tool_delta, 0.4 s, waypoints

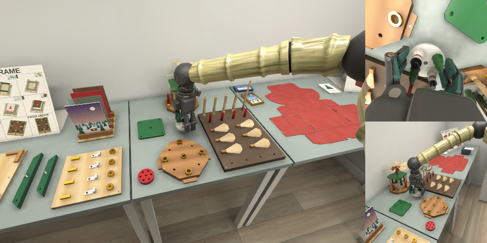R 11 526 597, 0 100 1, -44 -1 90, 84. Camera 574, 0 66 75, 100 0 0

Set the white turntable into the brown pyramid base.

R549411473500500573496
